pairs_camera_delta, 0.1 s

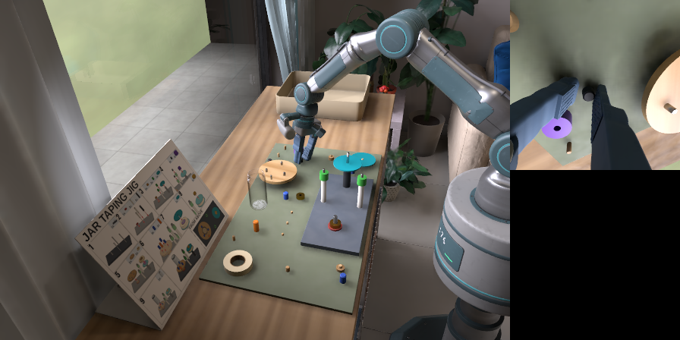R 157 -38 1508, -9 87 48, -84 19 -50, 24. Base. Camera 856, -8 -82 -57

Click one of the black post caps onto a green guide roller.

position x=+0 y=+0 z=+0 rotation rx=-0.1 ry=+0.0 rz=+0.0 grip=-16 | base forward=+0 left=+0 turn_left=+0.0
